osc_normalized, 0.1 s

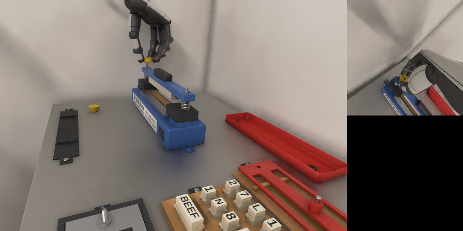R 730 194 168, -1 0 -100, 100 3 -1, 22, tips 22 43 176, 30 85 178, 6 88 178, -18 82 173, -39 85 155. Base. Camera 270 -430 266, 64 67 -38, 73 -68 5

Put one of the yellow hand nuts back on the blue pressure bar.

[0.000, 0.000, 0.000, 0.000, 0.000, 0.000, 0.90, 0.000, 0.000, 0.000, 0.000, 0.000, 0.000, 0.000, 0.000, 0.000, 0.000, 0.000, 0.000, 0.000, 0.000, 0.000, 0.000, 0.000, 0.000]
